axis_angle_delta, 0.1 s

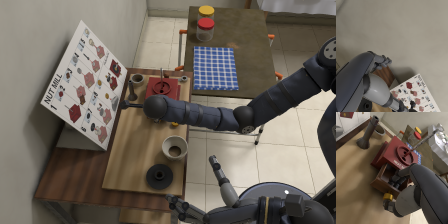R 598 -295 57, -1 -2 -100, -19 -98 2, 27, tips 15 26 124, 24 68 125, 7 68 125, -10 43 56, -22 41 51. L 534 100 362, 54 -84 -9, -79 -54 29, 96, tips 15 12 123, 21 -106 124, 4 -106 125, -13 -107 122, -28 -104 102. Base. Camera 598 330 900, -4 -60 -80, -100 7 -1

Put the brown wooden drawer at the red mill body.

right position: -0.2 -0.7 0.0; rotation: 0.06 -0.05 1.00 0.8; gripper: 1.2; thumb: 0.1 1.6 -0.5; index: -0.1 -0.9 -0.2; middle: -0.1 -0.8 -0.3; ring: 0.0 0.0 0.0; little: 0.1 0.0 0.1
left position: 0.0 0.0 0.0
